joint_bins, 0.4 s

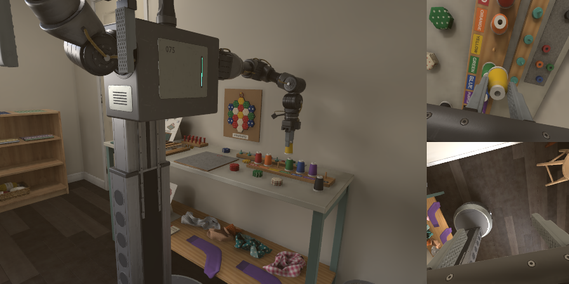R joints -18 135 22 108 -73 39 130, 426 -467 1250, 0 0 -100, 0 -100 0, 110. L joints 80 101 -99 113 -72 -6 -79, 248 614 945, 0 1 -100, 0 100 1, 32. Torso joints 816. Base. Camera 721 -604 1226, -60 77 -22, 79 62 2

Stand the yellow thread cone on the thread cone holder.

127 127 129 128 128 127 128 255 131 134 94 137 156 113 125 57 129 128 128 128
